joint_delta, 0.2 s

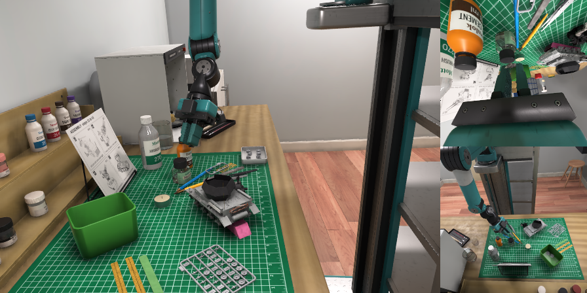R joints -1 75 110 -34 -17 107, 625 49 109, 21 54 -82, -92 38 1, 13. Torso joints 857. Camera 441 836 394, 12 -93 -36, -99 -11 -6

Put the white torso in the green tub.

R395477452580515655499
